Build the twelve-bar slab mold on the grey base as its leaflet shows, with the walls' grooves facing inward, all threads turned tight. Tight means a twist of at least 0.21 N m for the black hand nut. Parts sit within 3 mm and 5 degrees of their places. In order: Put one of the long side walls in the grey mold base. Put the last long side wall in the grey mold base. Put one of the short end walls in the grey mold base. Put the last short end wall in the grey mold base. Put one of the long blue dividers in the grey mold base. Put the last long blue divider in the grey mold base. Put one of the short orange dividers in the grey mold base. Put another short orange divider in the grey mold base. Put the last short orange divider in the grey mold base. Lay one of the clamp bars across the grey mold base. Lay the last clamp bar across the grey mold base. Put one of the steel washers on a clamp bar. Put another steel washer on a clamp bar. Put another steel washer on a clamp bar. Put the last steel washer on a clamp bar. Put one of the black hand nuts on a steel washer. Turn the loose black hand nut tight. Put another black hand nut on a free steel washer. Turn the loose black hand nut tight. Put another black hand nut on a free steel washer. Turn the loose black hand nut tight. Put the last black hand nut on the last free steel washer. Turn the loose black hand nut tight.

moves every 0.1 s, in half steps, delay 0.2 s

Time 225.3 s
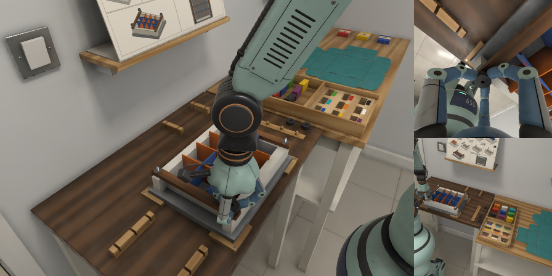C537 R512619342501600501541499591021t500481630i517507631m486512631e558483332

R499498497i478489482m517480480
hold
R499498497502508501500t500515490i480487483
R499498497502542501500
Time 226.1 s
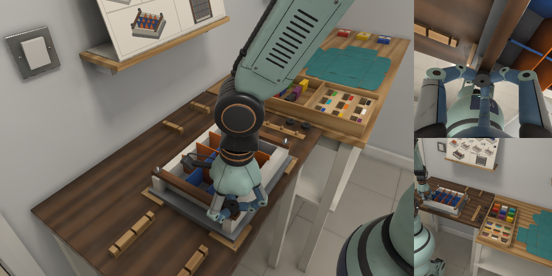C537 R512619342500600501573499568021t500480631i513513631m488511631e558483332

Rt500517489i479489483m514479482
hold
hold
Rt500509495i488494493m509489492
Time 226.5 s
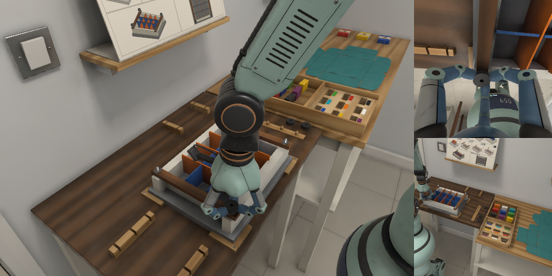C537 R512619341500600501587499549020t500479631i514511631m489511631e558483332

Rt500500499i499500500m501500500
Rt500498500i501501500m498501500
Rt500496500i502502500m496501500
R500500500500502500500t500493501i506503499m490502499
Ri508503500m489502500
Rt500499501i507502501m490501501
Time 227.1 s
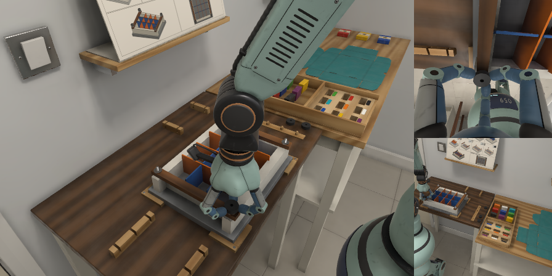C537 R512619341500600501587499549026t500476631i516512632m487514632e558483332

Ri504500501m495500501
Rm499499501
hold
R501488503500498500500
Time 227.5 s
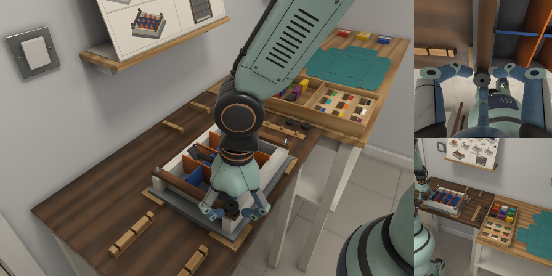C537 R512619341500600501588499548039t500473633i523514632m476514632e558483332

R505468509500494500500
R515460534501478498500
R528468568502456496500
R537476590502442496500
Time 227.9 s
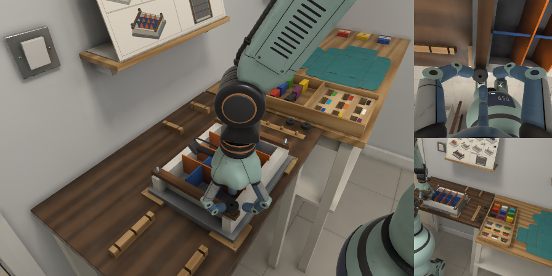C537 R513615343500600501585499552038t500473633i523514632m477514633e562482331

R541478601504436497500
R543478602504432497500
R543478602502432496500
R541482601503434495500
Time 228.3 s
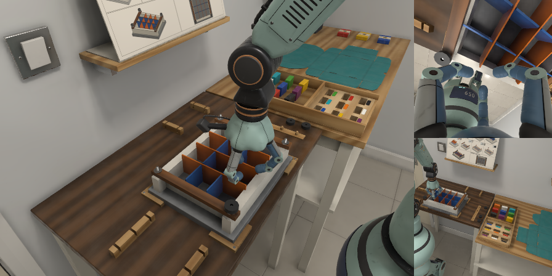C537 R521609363501600502555498584038t500473633i523514632m477514633e569480333

R538488606504434495500
R536494607504434495500
R533500608503432493500
R532510610503432493500
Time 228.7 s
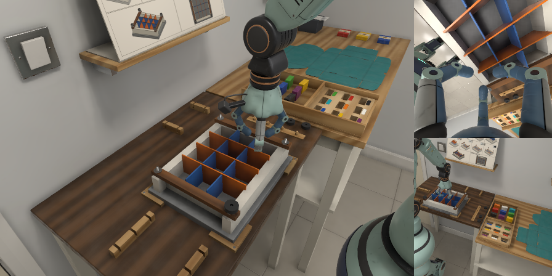C537 R530605385501600503508497600038t500473633i523514632m477514633e570480337

R527518612503434495500
R523526615503434495500
R517532614503436495500
R515540613503438493500
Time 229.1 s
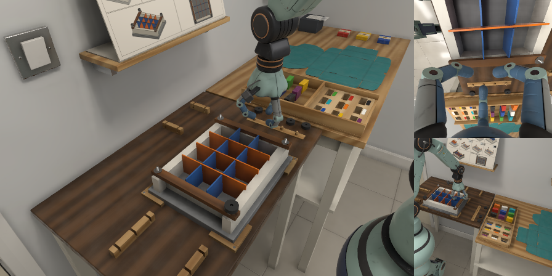C537 R537608409503600504458497591038t500473633i523514632m477514633e566485349

R514544611503440493500
R513546610501440494500
R510546611501440494500
R509546608503440495500
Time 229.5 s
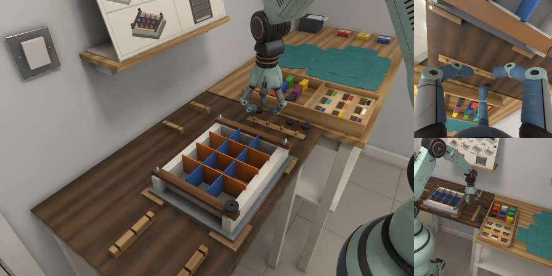C537 R540616433504600506421500562038t500473633i523514632m477514633e562494367

R511546609503440495500
R509544593503450495500
R505540569502462496500
R503528541501478498500
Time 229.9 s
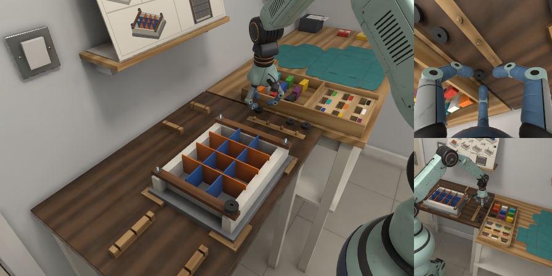C537 R543626457505600507403503522038t500473633i523514632m477514633e561509384

hold
R498504504503498499500
hold
R500502500
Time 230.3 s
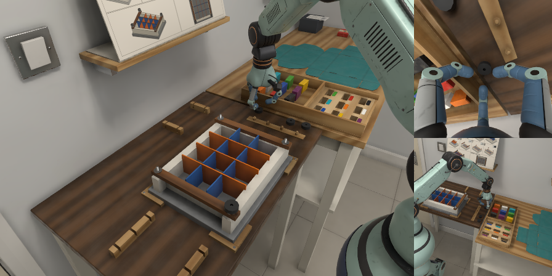C537 R543630464505600508400505508038t500473633i523514632m477514633e561518391

hold
R501502498
R499516497499500502500
R500530496497500501500
R501534498
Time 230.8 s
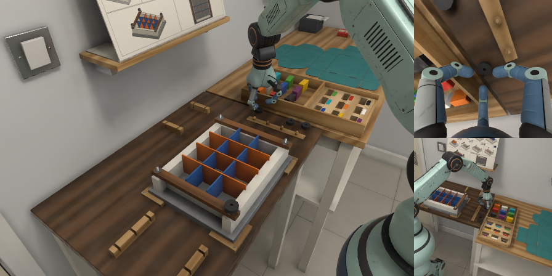C537 R543631464506599509400505508038t500473633i523514632m477514633e561518391

R500528500
R500518500
hold
hold
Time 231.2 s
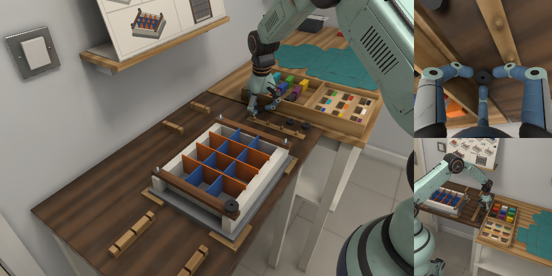C537 R543637463505600507400505508038t500473633i523514632m477514633e560521393

hold
Rt500505500i496497500m504497500
hold
Rm504497500
Rt500503500i496498500m504497500
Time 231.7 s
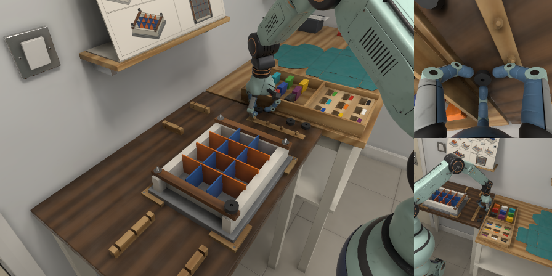C537 R543638463505600507400505508037t500474633i523514632m477514633e560522393

Rt500503500i496498500m504497500
Ri496498500m504497500
Rt500499499i499499499m502499499
Rt500502498i496497497m505497496
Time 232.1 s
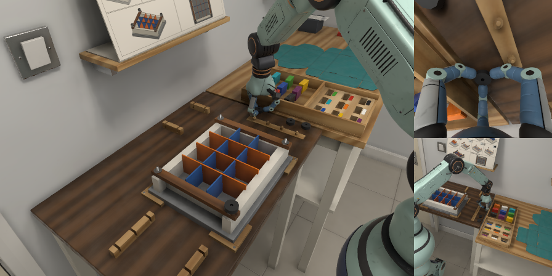C537 R543638463505600507400505508026t500479633i518511633m482510633e560522393

Rt500505497i492496495m508496494
Rt500506496i492496494m509495494
R500494500t500506497i492496496m508496496
R500484500i493496496m507496496
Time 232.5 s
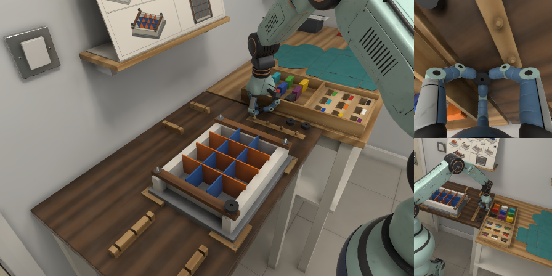C537 R543638463505600507400505508024t500479632i517510632m484509632e560522393

R493476492
R478472476
R460464457m507495496
R446454441
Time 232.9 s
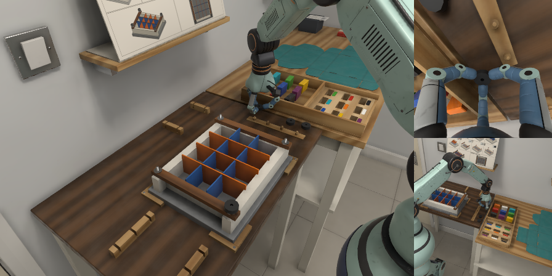C537 R542634462505600507400504508023t500479632i517510631m484510632e560520392

R436450430
R434450429497500501500
R432450428
R432450428
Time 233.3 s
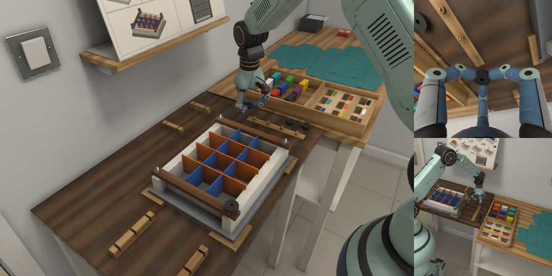C537 R530624449505600508400505508023t500479632i517510631m484509632e556510382

R434450429
R436452430
R446470441
R465504462
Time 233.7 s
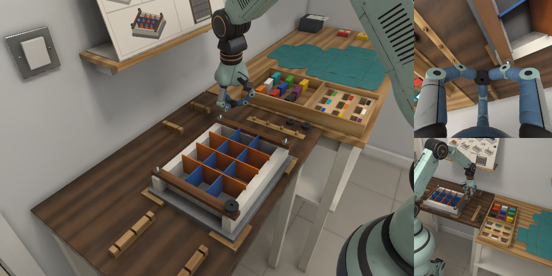C537 R515613433505600507400504508023t500479632i517510631m484509632e552502371

R481520480
hold
Ri494495496
hold
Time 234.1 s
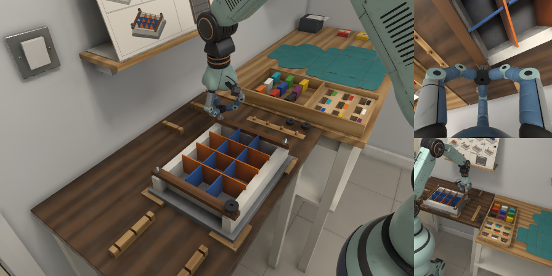C537 R508613426505600507400505508023t500479632i517510631m484509632e549500366

R500500500
R499504502
R499510502
R499512502498500499500
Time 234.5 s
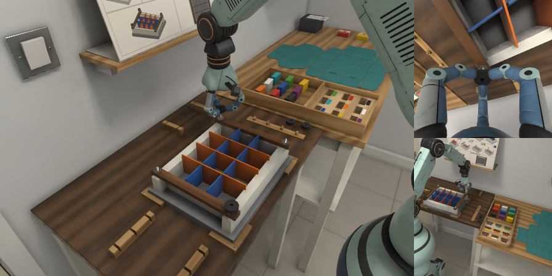C537 R508613426505600507400504508023t500479632i517509631m484509632e549500366

R500508500
R500506500
R500506500
R500506500
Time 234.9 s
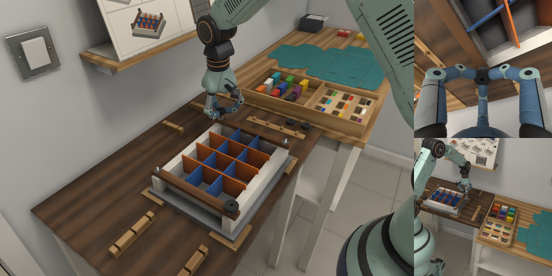C537 R508615426505600506400505508023t500479632i517509631m484509632e549501367

R500506500
R500508500m506494496
hold
hold
hold
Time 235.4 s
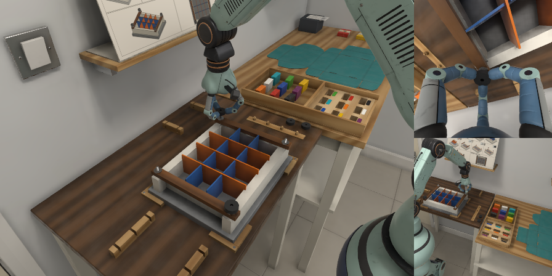C537 R508616426505600506400505508023t500479632i517509631m484509631e548502367

hold
R500504500
R500510500
hold
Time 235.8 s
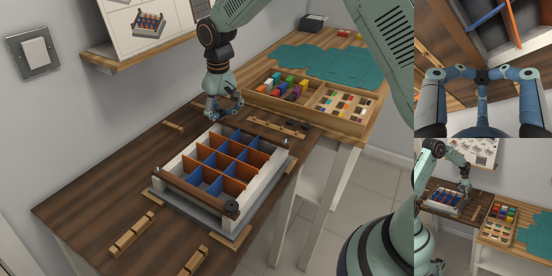C537 R508617426505600506400505508024t500479632i517509631m483508632e548502368

hold
R503502499500548500500t500507496i492493495m509494494
R502504501501594498500t500513491i485489488m517490487
R503504499499610497500t500518488i479486483m522486481
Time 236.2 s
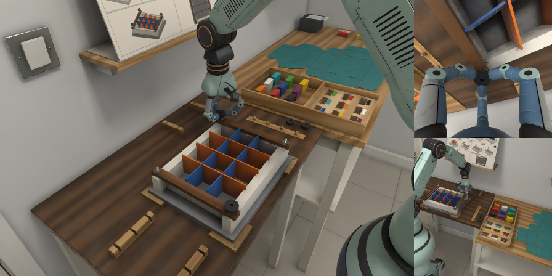C537 R508617426505600506401505513023t500479632i517509631m483509632e548503368

R503502499498612499500
R503502499498612499500
R503502499500612500500
R503502499500612500500
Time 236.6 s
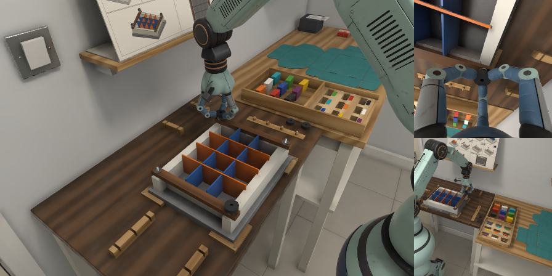C537 R508618427510600499442506581022t500480631i516509631m484509631e546505370

R503502499498612499500
R501502498498612499500
R501502498499614497500
R502502496501610498500
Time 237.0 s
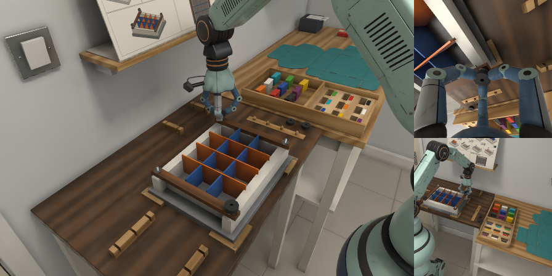C537 R509618426507599492523507597022t500480631i516509630m484509631e547507373

R502502496500610500500
R501502498500612500500
R501502498500612500500
R501502498500612500500
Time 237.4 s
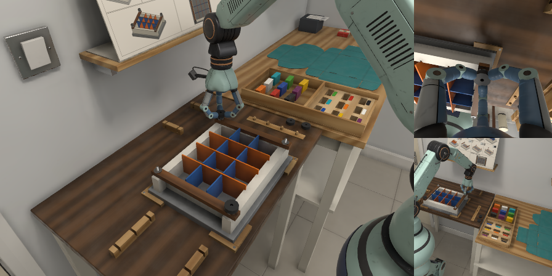C537 R509618426500599489588506547022t500480631i516509630m484509631e549507374

R501502498499610497500
R499502497499612497500
R499502497500604500500
R501502498500564500500
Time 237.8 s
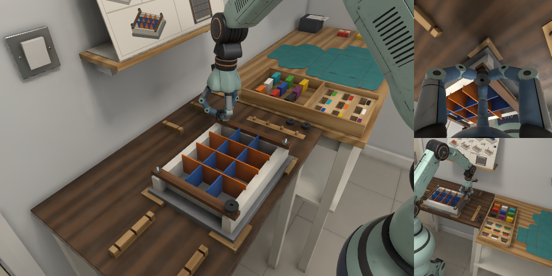C537 R508618426493599492594504465022t500480631i516509630m484509632e551504372

R500502500i481487484m521485480
hold
hold
Rt500509494i489493493m512491491
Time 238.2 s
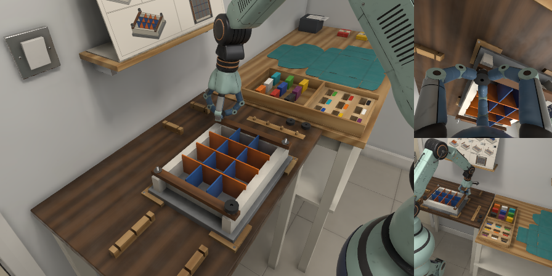C537 R508618426490599495573504432022t500479631i516509630m484509632e552502371

Rt500501500i499500500m501500500
Rt500498500i501501500m498501500
Rt500496500i503502500m497502500
Rt500494500i505503500m494504500
Ri506503501m494504500
Rt500498501m496503501
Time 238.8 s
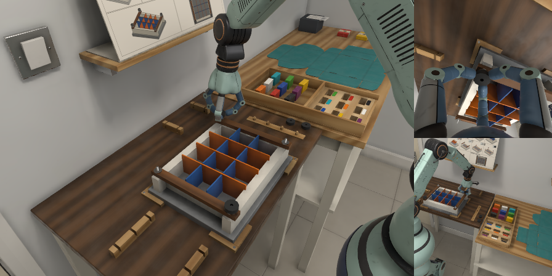C537 R508618426490599495573504432027t500477632i518510631m482510632e552502371

Ri502502502
hold
hold
R500500500503476499500
R500500500506432501500
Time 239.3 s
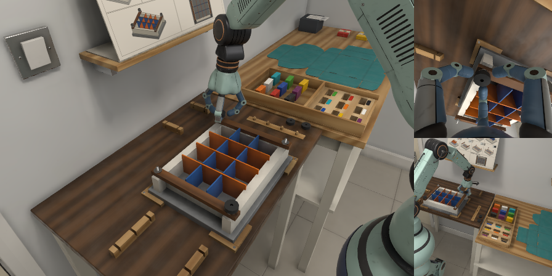C537 R508618426490599495574504432038t500473633i523513633m477513633e552502371

R500500500510402502500
R500500500510390502500
R500500500510390502500
R500500500510390502500
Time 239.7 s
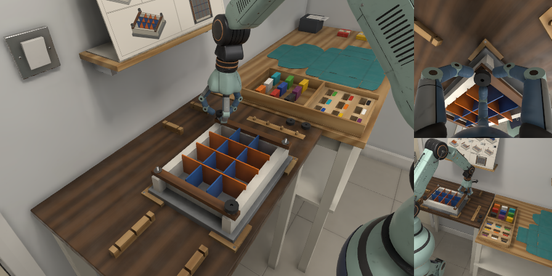C537 R508618426492600496595507471038t500473633i523514633m477514633e551503371

R500500500510392502500
R500500500508390502500
R500500500508390502500
R500500500508390502500
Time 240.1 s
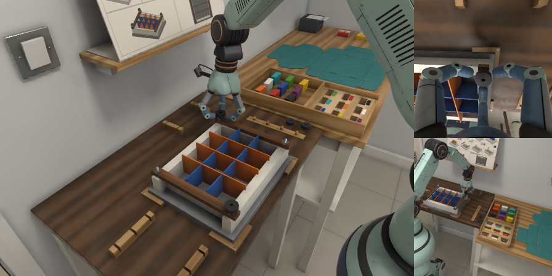C537 R508618426493600496585508552038t500473633i523514633m477514633e551503370

R500500500508392502500
R500500500507392499500
R500500500507390499500
R498500499506392501500
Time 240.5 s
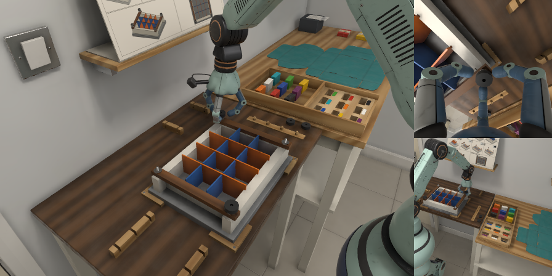C537 R508618426494600497519504598038t500473633i523514633m477514633e551503370

R500500500504390500500
R500500500504390500500
R500502500504390500500
R500502500504392500500
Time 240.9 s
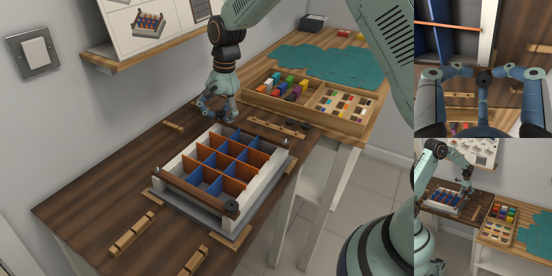C537 R509618426496600498439500580038t500473633i523514633m477514633e550503370

R500500500504390500500
R500500500504388500500
R500500500505390498500
R500500500504390497500
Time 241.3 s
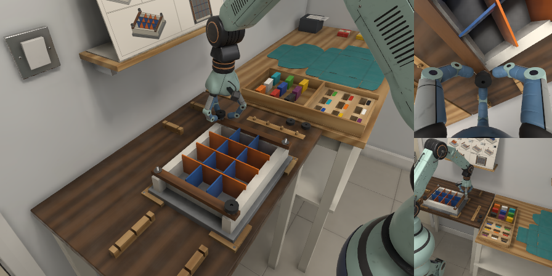C537 R508618426497600498400498508038t500473633i523514633m477514633e550503370

R500500500503390499500
R500500500503390499500
R500500500503390499500
R500500500501390498500
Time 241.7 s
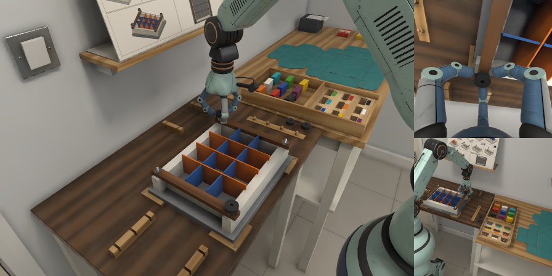C537 R508618426499600499427499431038t500473633i523514633m477514633e549503370

R500500500502390496500
R500500500502390496500
R500500500501416498500
R500500500500458500500
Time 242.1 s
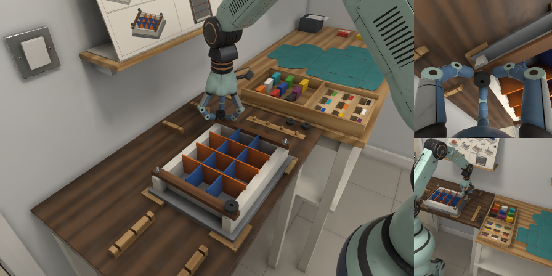C537 R509618426501600500503500400038t500473633i523514633m477514633e549503370

hold
hold
Rt500506500i495497500m504497500
hold
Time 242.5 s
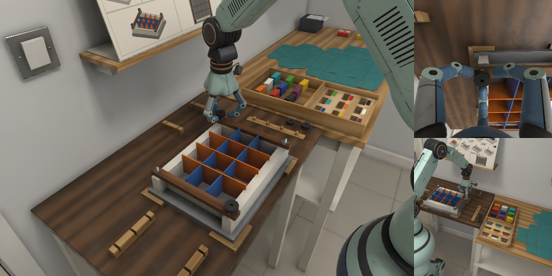C537 R509618426501600500540500408038t500473633i523514633m477514633e549503370

Rm505497500
Rt500499500i495497500m505498500
Ri495497500m505498500
Rm502499500
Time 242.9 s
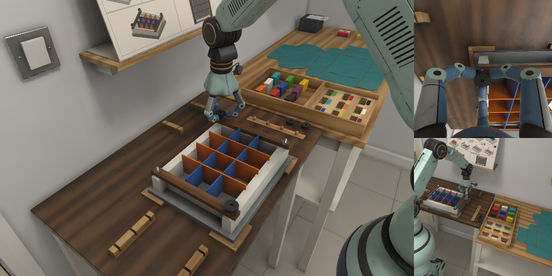C537 R509618426501600500540500408028t500478633i518511633m481511633e549503370

Rt500504497i495497496m505497496
Rt500512493i485492488m515492489
Rt500515491i482490484m519490485
Rt500513493i483490486
R498498499500508500500m517491487
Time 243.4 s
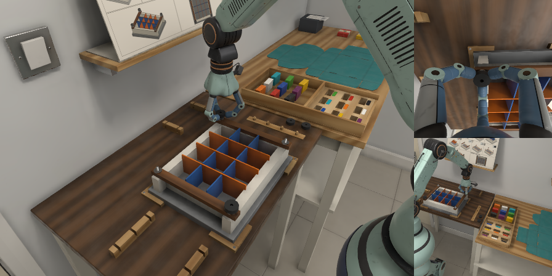C537 R509618426501600500539500408024t500478632i516509633m483509632e549503370

R498498499500548500500t500511494i483491488
R500498500500592500500
R500498500502614501500t500513492i480491485m518488485
R500498500502616501500t500515491i477490482m520487483
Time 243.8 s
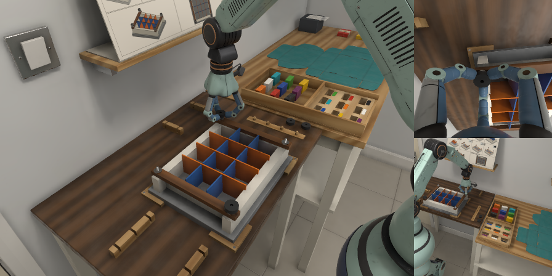C537 R509618426501600500525500403022t500479631i516507632m484510631e549503370

R500498500500618500500t500516490i476489480m522486481
R500498500500616500500
R502498501502616501500i476490480m523486480
R502498501502618501500
